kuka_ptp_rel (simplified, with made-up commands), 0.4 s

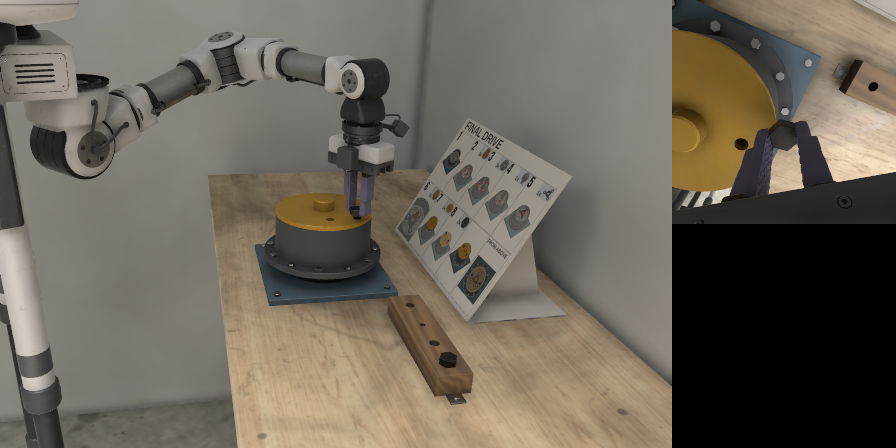R joints -25 108 86 104 72 90 -96, 667 -233 171, 0 0 -100, 30 -95 0, 23. Torso joints 641. Base. Camera 67 -1140 574, 48 79 -37, 86 -51 4

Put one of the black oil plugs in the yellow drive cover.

PTP_REL {A1 -14.30, A2 1.65, A3 -4.18, A4 4.97, A5 -2.63, A6 1.43, A7 -5.29}
GRIP(12.4)
SET_torso({t1 -1.7})
